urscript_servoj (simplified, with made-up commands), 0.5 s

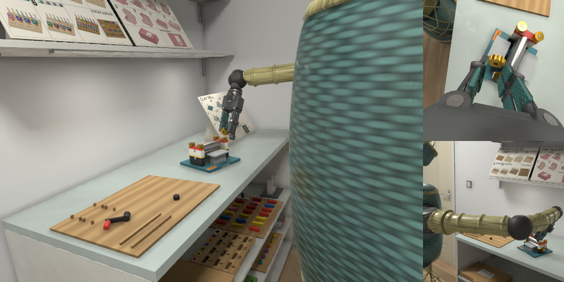R joints 100 56 77 86 -56 -80 -79, 794 -325 144, -12 45 -88, 97 25 0, 30. Torso joints 622. Base. Camera -102 480 395, 76 -60 -24, -63 -77 -7
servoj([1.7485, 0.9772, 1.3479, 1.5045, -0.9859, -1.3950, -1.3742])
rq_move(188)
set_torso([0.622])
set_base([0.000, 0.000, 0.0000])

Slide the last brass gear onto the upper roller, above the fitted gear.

servoj([1.6338, 0.9877, 1.3911, 1.2188, -0.7312, -1.4095, -1.5545])
rq_move(209)
set_base([0.000, 0.000, -0.0002])
